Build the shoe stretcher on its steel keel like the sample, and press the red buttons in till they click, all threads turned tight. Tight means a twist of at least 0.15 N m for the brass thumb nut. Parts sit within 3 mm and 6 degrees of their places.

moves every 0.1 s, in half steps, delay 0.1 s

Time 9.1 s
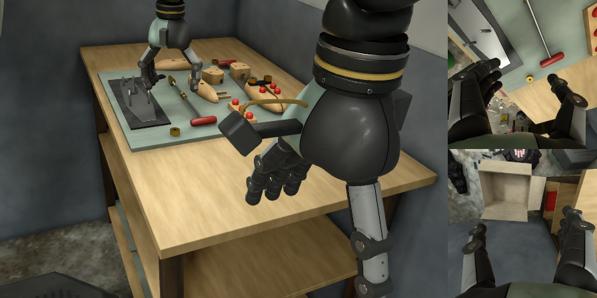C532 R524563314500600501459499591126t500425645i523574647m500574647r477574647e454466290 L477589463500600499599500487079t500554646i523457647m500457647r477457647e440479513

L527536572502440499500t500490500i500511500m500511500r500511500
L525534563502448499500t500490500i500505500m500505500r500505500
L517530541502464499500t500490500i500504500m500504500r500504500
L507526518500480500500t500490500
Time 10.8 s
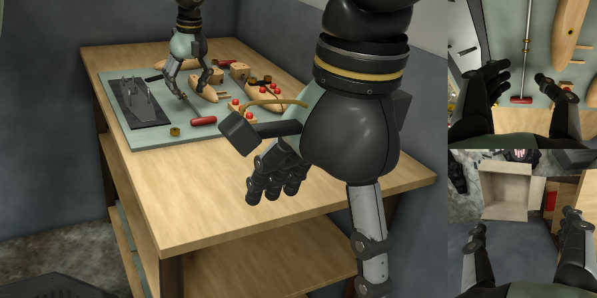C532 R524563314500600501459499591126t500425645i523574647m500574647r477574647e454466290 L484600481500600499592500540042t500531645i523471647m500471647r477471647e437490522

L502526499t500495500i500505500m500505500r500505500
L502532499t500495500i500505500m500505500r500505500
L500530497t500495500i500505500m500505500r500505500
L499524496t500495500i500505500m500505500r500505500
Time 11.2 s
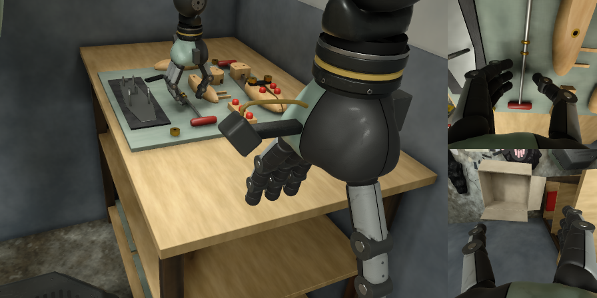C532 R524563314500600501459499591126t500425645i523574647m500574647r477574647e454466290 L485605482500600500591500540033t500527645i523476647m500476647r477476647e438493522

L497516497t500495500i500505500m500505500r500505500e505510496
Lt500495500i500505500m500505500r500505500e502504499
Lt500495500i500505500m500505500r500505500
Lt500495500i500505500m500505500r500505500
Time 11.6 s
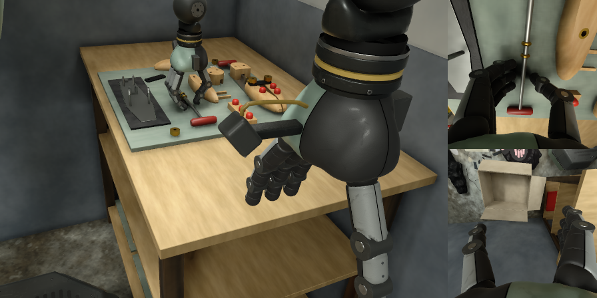C532 R524563314500600501459499591126t500425645i523574647m500574647r477574647e454466290 L485608481500600500592500540022t500521645i523482647m500482647r477482647e439494521

Lt500495500i500505500m500505500r500505500
Lt500495500i500505500m500505500r500505500
Lt500495500i500505500m500505500r500505500
Lt500495500i500505500m500505500r500505500
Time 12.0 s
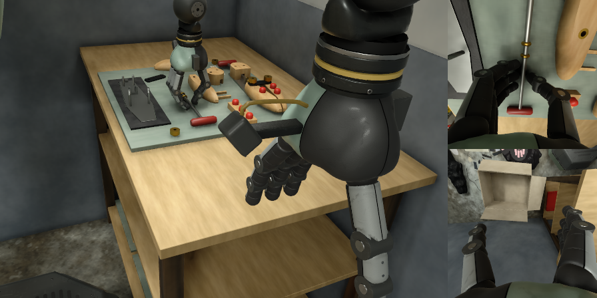C532 R524563314500600501459499591126t500425645i523574647m500574647r477574647e454466290 L485608482500600500591500540011t500516645i523488647m500488647r477488647e439494521

Lt500495500i500506500m500506500r500505500
Lt500495500i500506500m500506500r500506500
Lt500497499i500502499m500502499r500502499
Lt500491495i500504497m500504497r500504497
Lt500484492i500507496m500507496r500507496
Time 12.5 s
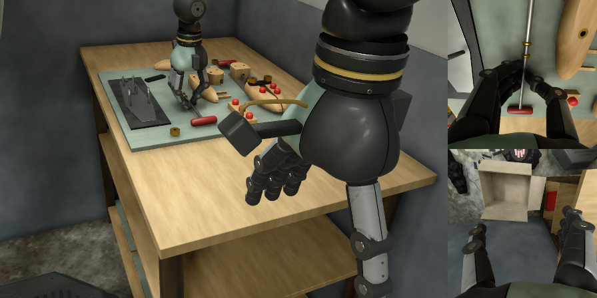C532 R524563314500600501459499591126t500425645i523574647m500574647r477574647e454466290 L485608482500600500591500540003t500513646i523492647m500492647r477492647e439494521

Lt500483491i500508496m500508496r500508496
Lt500484492
Lr500508497
L495502494501504502500i500508496m500509496
L490502488501510502500t500486493r500509496
L482502481500518500500t500489495i500507497m500507497r500507497
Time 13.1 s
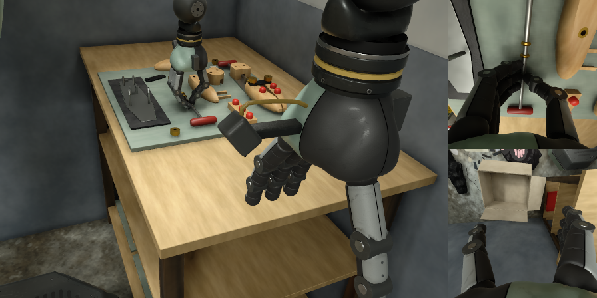C532 R524563314500600501459499591126t500425645i523574647m500574647r477574647e454466290 L484608481500600500592500539000t500510643i523493646m500493646r477493646e439494520

L473504478500526500500t500494498i500503499m500503499r500502499
L469508476498528501500t500497499m500500501
L470508473500526503500t500496499i500501500m500501500
L473508478500520503500t500494498m500502499
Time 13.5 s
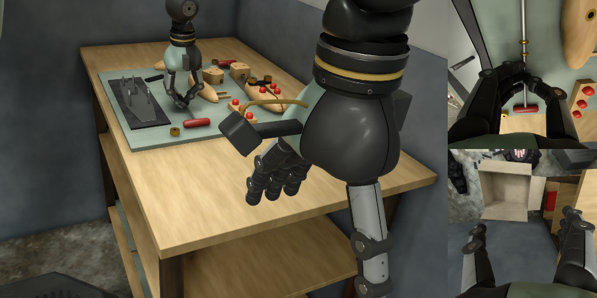C532 R524563314500600501459499591126t500425645i523574647m500574647r477574647e454466290 L481607478501600500597499522000t500509643i523495645m500494646r477497644e439492520

L480508483500514503500i500502499m500503498r500501500
L486510486t500492497i500503499
Lt500491496m500504498
Lt500490496i500504498r500501499
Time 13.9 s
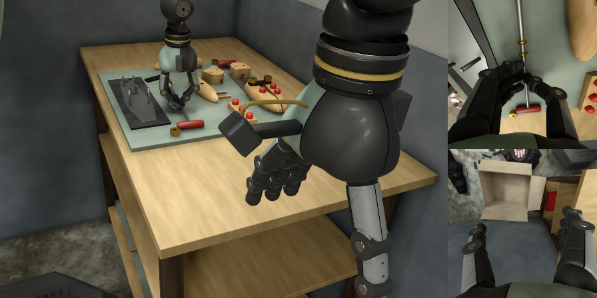C532 R525563314500600501459499591126t500425645i523574647m500574647r477574647e454466290 L479607476501600501599499515000t500509643i523494645m500495645r477497644e439492520

Li500505498m500505498r500502499
hold
L489508491t500495497i500499499m500499499r500496501
L491504492t500507501i500490501m500489501r500486503
L492500494t500515502i500484501m500484501r500480503
L495492494498502501500t500516502i500485501m500485501r500483501
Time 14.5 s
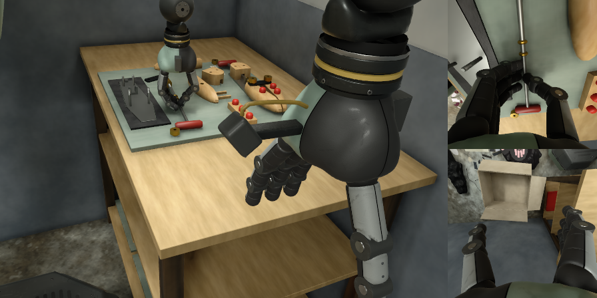C532 R524563314500600501459499591126t500425645i523574647m500574647r477574647e454466290 L478607476500600501599500514004t500511643i523489645m500489646r477491646e439492520

L499480496t500515502r500490501
L500468497t500507500
L499454498t500502500r500498500
L499446498i500499501
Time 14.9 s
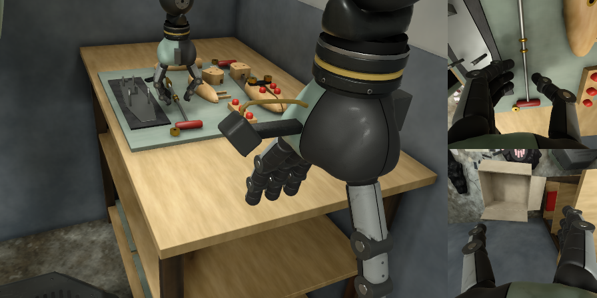C532 R524563314500600501459499591126t500425645i523574647m500574647r477574647e454466290 L478602476500600500599500514031t500526645i523478646m500477646r477478647e438489520

L500454497t500499500
L499466496
L499484496
hold
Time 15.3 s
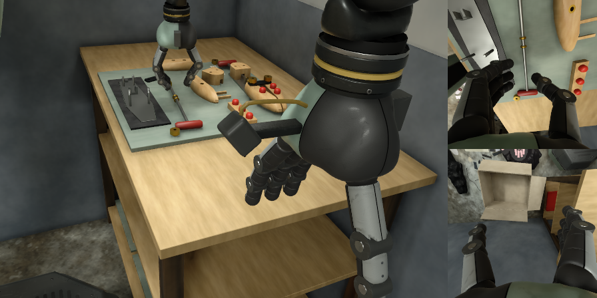C532 R524563314500600501459499591126t500425645i523574647m500574647r477574647e454466290 L478593476500600500599500514031t500525645i523477647m500477646r477477646e435483521

hold
hold
L497500497
Lt500502501i500496501m500498501r500496501
Lt500515505i500476504m500486504r500481504
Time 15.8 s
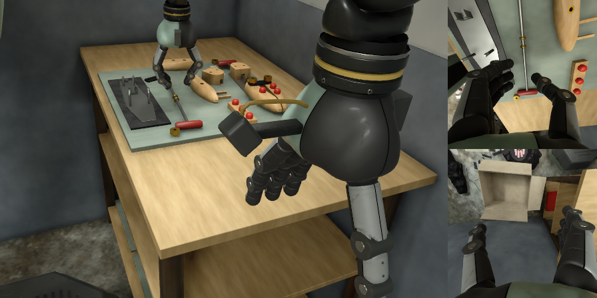C532 R524563314500600501459499591126t500425645i523574647m500574647r477574647e454466290 L478592476500600500599500514031t500525645i523477647m500477646r477477646e435483521

Lt500529505i500447498m500467504r500455501
Lt500542501i500437487m500457500r500434487
Lt500537496i500453484m500464496r500443480
Lt500526494r500466482
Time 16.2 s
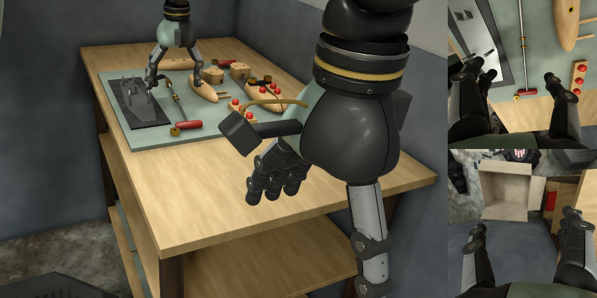C532 R524563314500600501459499591126t500425645i523574647m500574647r477574647e454466290 L478592476500600500599500514099t500557650i523420644m500440651r477421645e435483521

Li500487491r500487491
Li500490492r500494495
hold
L499506496500498500500t500494500m500503500
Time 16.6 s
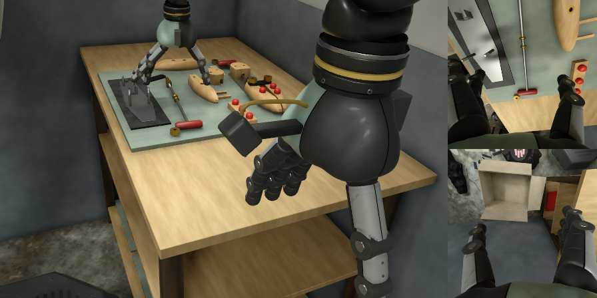C532 R524563314500600501459499591126t500425645i523574647m500574647r477574647e454466290 L478592476500600500599500514126t500574645i523400631m500426647r477398630e435483521

L500512497500494503500t500489500m500507500
L502522499500488506500t500488500m500509500e509518498
L502532499498482507500t500491499m500510499
L502538499496480508500t500493499m500510499
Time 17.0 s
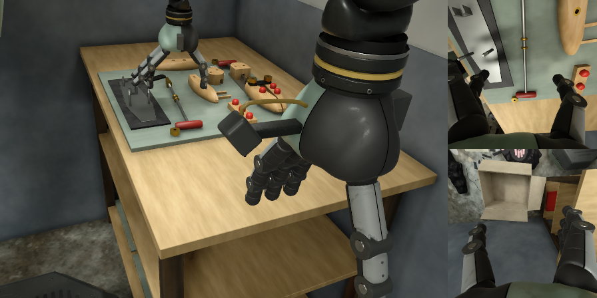C532 R524563314500600501459500591126t500425645i523574647m500574647r477574647e454466290 L478596476497600499598503520111t500563645i523398629m500435647r477398630e436484521

L502538499496480508500t500494500m500510500
L502532499498484507500t500495500m500510500
L500524497500488506500t500494500m500511500
L500514497500492503500t500493500m500511498
